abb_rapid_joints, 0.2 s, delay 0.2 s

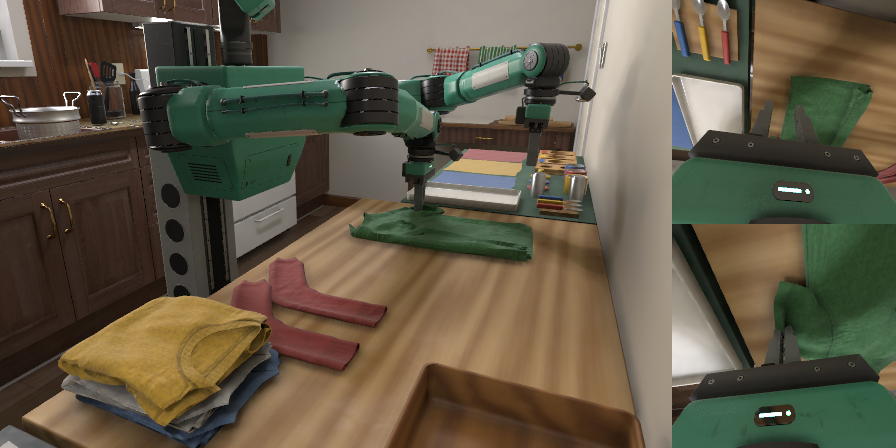R joints 96 -7 -101 87 -84 78 -86, 464 187 14, 0 0 -100, 0 -100 0, 4. L joints 93 25 -78 68 87 -104 44, 721 175 159, 0 0 -100, 2 -100 0, 32. Torso joints 501. Base. Camera 778 -946 352, -42 85 -32, 90 44 -1
T_ROB_R: MoveAbsJ [95.7,-7.5,-101.2,87.3,-84.1,78.2,-86.2], vmax, fine, tool0;
T_ROB_R: g_MoveTo 3.6;
T_ROB_L: MoveAbsJ [92.8,25.3,-77.5,68.0,87.3,-103.6,43.6], vmax, fine, tool0;
T_ROB_L: g_MoveTo 32.1;
Set_torso [501.2];
Set_base [0.0,0.0,0.0];

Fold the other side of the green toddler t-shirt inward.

T_ROB_R: MoveAbsJ [95.4,-7.0,-101.5,87.9,-84.4,78.0,-86.2], vmax, fine, tool0;
T_ROB_R: g_MoveTo 2.5;
T_ROB_L: MoveAbsJ [92.9,25.2,-77.5,67.8,87.3,-103.6,43.5], vmax, fine, tool0;
Set_base [0.0,-0.1,0.0];
